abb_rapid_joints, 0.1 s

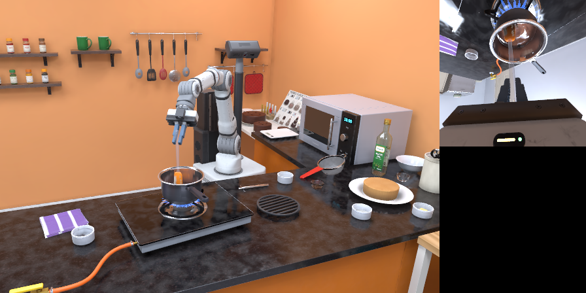R joints 52 17 77 9 43 -12, 492 -526 315, 50 -49 -72, 70 72 0, 11. Torso joints 381. Base. Camera 1650 -1088 740, -79 51 -33, 54 84 2
MoveAbsJ [52.4,17.2,76.6,8.6,42.5,-12.3], vmax, fine, tool0;
g_MoveTo 11.0;
Set_torso [380.5];
Set_base [0.0,0.0,0.0];

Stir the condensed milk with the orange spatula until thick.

MoveAbsJ [52.5,23.4,67.5,8.1,45.1,-11.8], vmax, fine, tool0;
g_MoveTo 0.0;
